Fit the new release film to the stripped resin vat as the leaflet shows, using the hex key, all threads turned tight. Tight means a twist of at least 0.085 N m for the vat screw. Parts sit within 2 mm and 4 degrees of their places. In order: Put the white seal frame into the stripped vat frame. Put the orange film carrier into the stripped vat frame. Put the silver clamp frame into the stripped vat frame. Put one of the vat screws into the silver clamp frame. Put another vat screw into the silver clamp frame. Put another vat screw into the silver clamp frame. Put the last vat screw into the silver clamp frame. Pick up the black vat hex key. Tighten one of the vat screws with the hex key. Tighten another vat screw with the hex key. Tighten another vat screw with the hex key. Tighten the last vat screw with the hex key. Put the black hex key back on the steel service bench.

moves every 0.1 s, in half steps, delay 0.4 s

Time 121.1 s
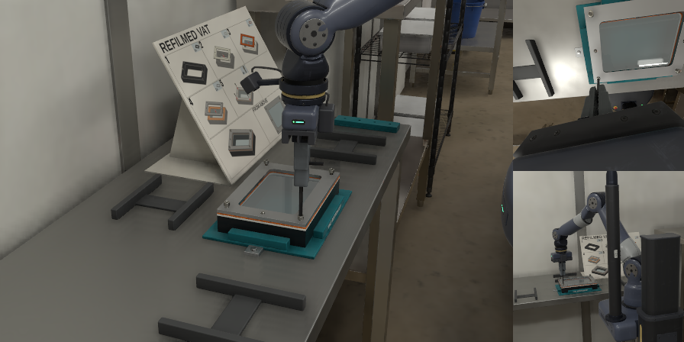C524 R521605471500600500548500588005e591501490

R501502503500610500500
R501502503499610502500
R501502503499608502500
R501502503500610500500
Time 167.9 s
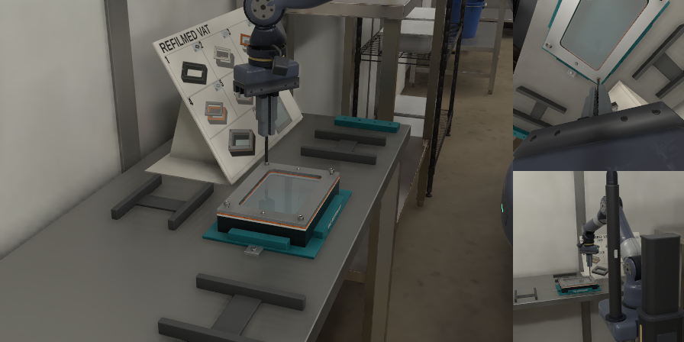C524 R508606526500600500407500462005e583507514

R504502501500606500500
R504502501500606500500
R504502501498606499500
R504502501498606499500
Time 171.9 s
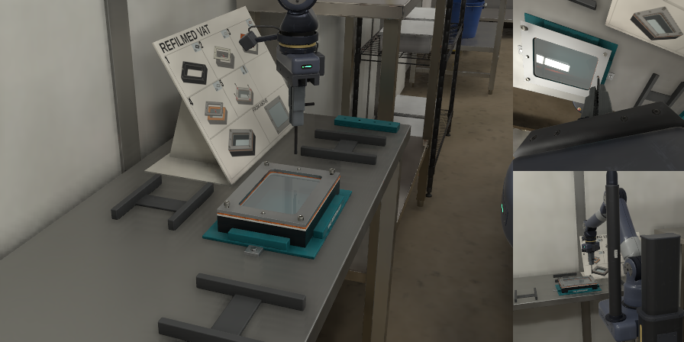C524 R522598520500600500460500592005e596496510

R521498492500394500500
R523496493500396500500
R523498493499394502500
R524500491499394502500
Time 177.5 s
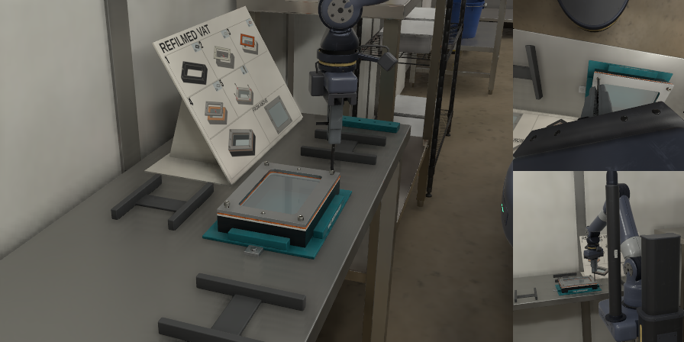C524 R538605514500600500507500400005e604492508

R502498501500394500500
R502500501500392500500
R504500501500392500500
R504498501500392500500
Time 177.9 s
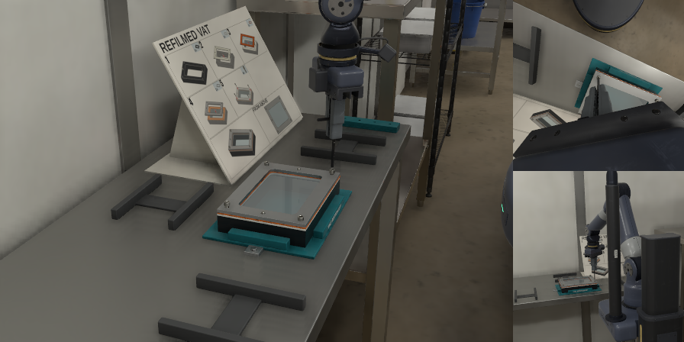C524 R538602514500600500549500413005e605491508

R501498503500390500500
R501500503500392500500
R502500501500390500500
R502498501500392500500
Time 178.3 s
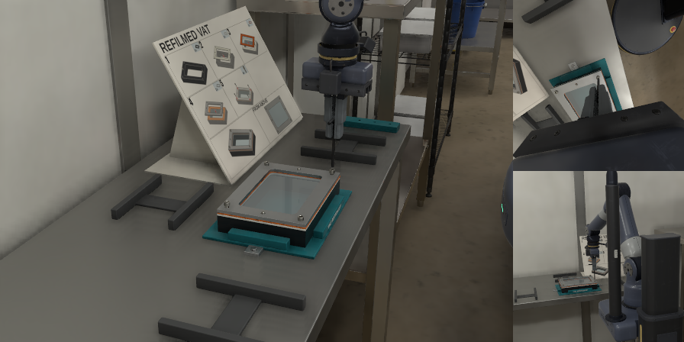C524 R538602514500600500597500477005e605491508

R502498501500390500500
R502500501502390501500
R502500501502392501500
R502498501500390500500
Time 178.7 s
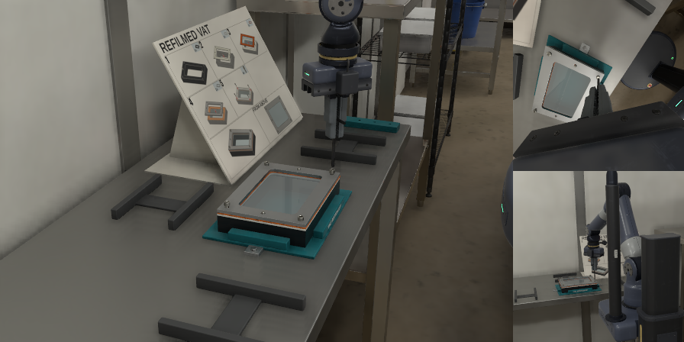C524 R538602514500600500583500556005e605491508

R499498502500392500500
R499498502500390500500
R502500501500392500500
R502500501500390500500
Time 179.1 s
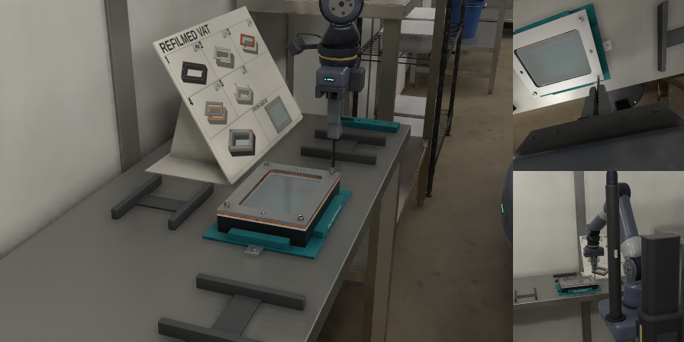C524 R538602514500600500516500599005e605491508

R502498501502390501500
R502498501502390501500
R502498501500390500500
R502500501500392500500
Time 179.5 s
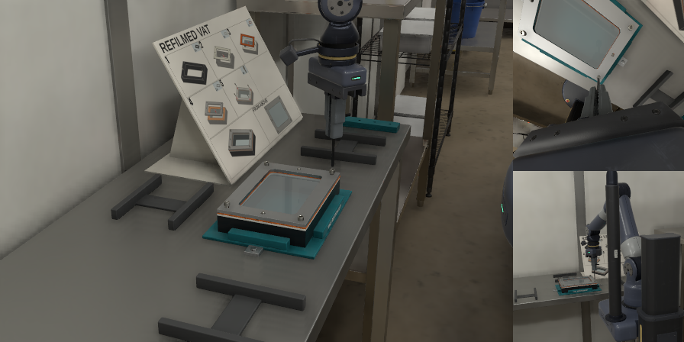C524 R538602515500600500430500571005e605491508

R502500501500392500500
R502500501500394500500
R502498501500418500500
R502498501499442502500
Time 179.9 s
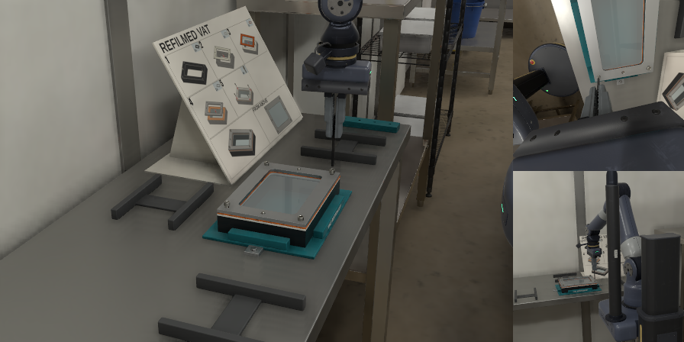C524 R538602514500600500400500507005e605491508

R502498501499462502500
R502498501500478500500
R502498501500490500500
R502500501500496500500
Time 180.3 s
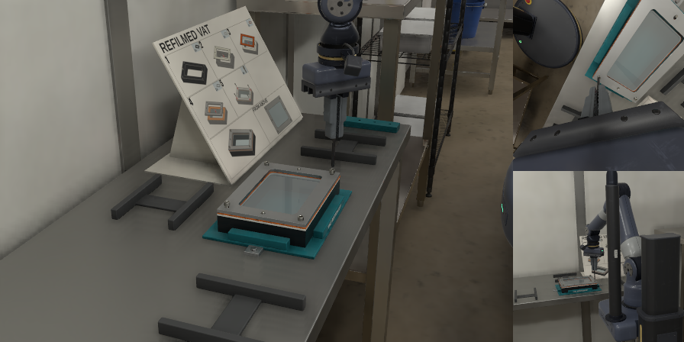C524 R538602514500600500415500447005e605491508

R501500503
hold
hold
R502504501
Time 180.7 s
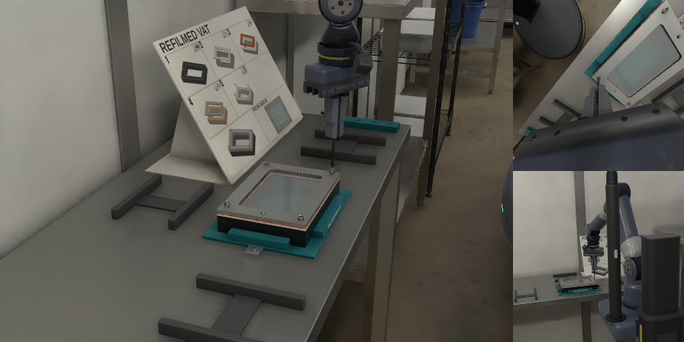C524 R538602514500600500422500438005e605491508

R502508501
R502512501
R502512501500508500500
R502508501500546500500
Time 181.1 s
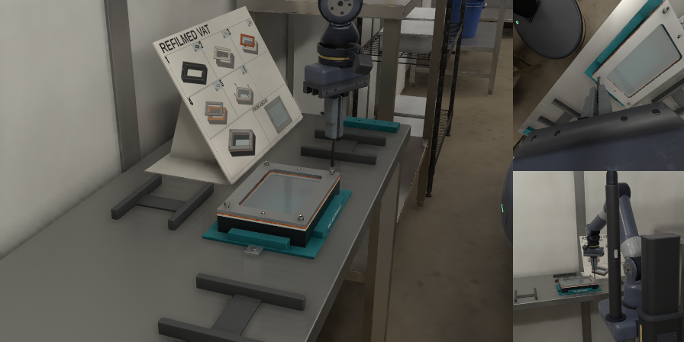C524 R538603515500600500422500438005e605491508

R502502501500586500500
R502502501500604500500
R502502501500608500500
R502502501500610500500
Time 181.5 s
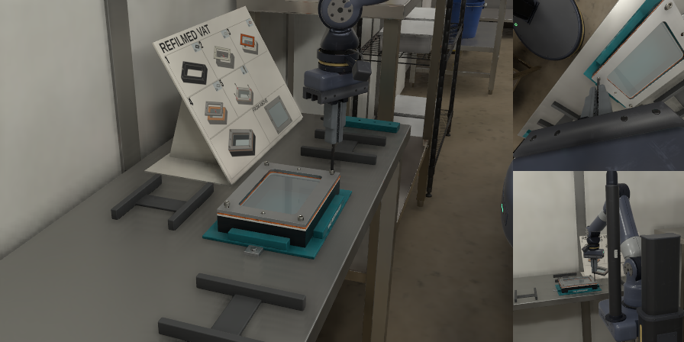C524 R538605514500600500414500450005e604492508

R501502503498608499500
R501502503498608499500
R502502501500610500500
R502502501501610498500
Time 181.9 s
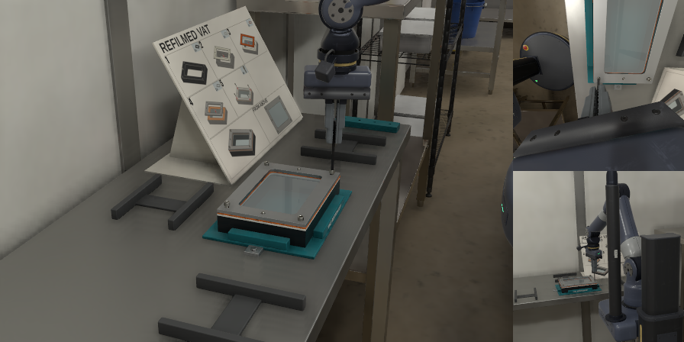C524 R538605514500600500404500527005e604492508

R502502501500608500500
R504502501500610500500
R504502501500610500500
R502502501498610499500
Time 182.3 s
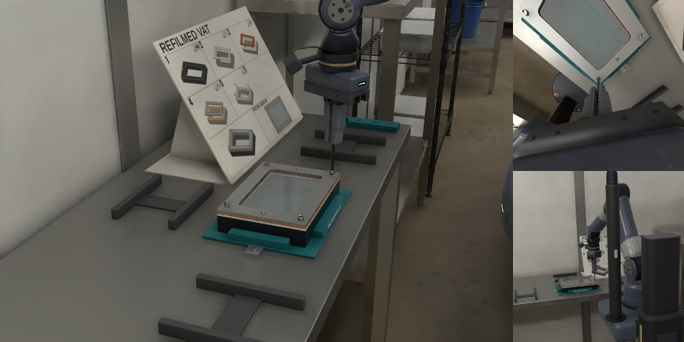C524 R538605514500600500453500588005e604492508

R502502501498610499500
R502502501498608499500
R502502501498610499500
R502502501500610500500
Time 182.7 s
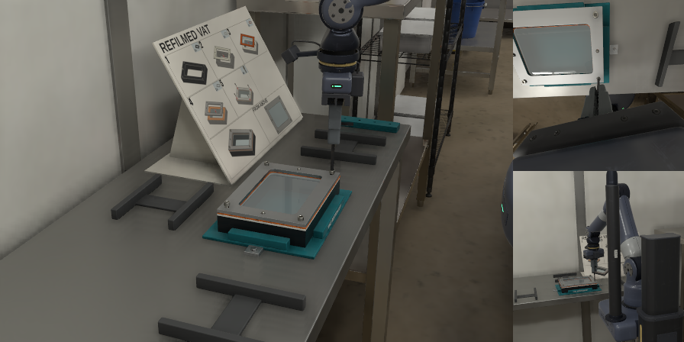C524 R538605514500600500542500591005e604492508

R502502501500610500500
R502502501500610500500
R502502501498610499500
R502502501498610499500
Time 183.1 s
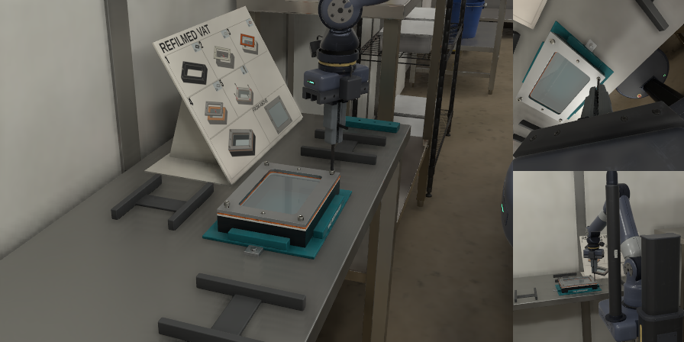C524 R538605514500600500591500541005e604492508

R502502501500610500500
R502502501500610500500
R502502501500610500500
R502502501500610500500
